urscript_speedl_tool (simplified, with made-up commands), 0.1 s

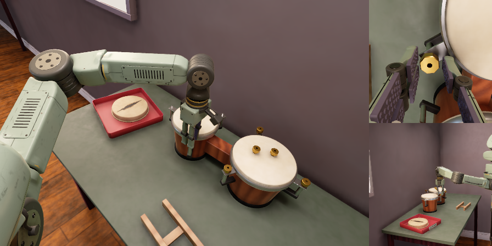R 59 520 495, 0 100 0, 63 0 78, 30. Base. Camera 697, 4 68 74, 100 -7 0

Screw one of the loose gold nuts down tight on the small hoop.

speedl(in_tool([-0.001, 0.006, 0.002, -0.01, 0.00, -2.12]), a=5)
rq_move(192)
set_base([0.000, 0.000, 0.00])
